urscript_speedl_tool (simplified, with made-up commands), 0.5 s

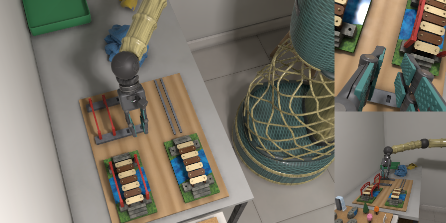R -74 1364 691, 16 86 -48, -95 0 -31, 26. Camera 2299, 1 88 48, 100 -2 0

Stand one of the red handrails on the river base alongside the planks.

speedl(in_tool([-0.150, 0.117, -0.104, 0.01, 0.05, 0.01]), a=5)
rq_move(195)
